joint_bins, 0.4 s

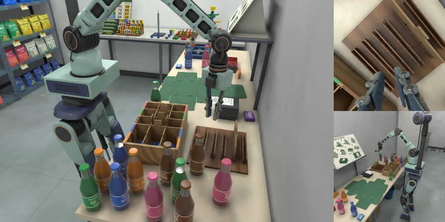R joints 18 45 19 87 -17 51 -57, 588 -50 172, 0 0 -100, 90 -45 0, 22. Torso joints 443. Base. Camera 617 -853 655, -22 83 -52, 97 26 0

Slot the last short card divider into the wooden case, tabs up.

123 160 140 68 116 160 74 41 128 128 128 128
